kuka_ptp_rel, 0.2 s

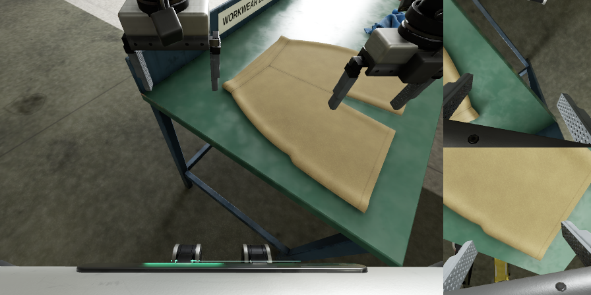R joints -35 128 32 118 -66 69 -135, 379 -272 383, 0 0 -100, 0 -100 0, 110. L joints 109 29 -97 105 -73 88 -104, 397 73 412, 0 0 -100, 0 100 0, 110. Torso joints 365. Base. Head 0 57. Camera 110 0 643, 54 0 -84, 0 -100 0

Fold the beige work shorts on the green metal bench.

SET_base({forward 1.8, left 0.0, turn_left -1.04})
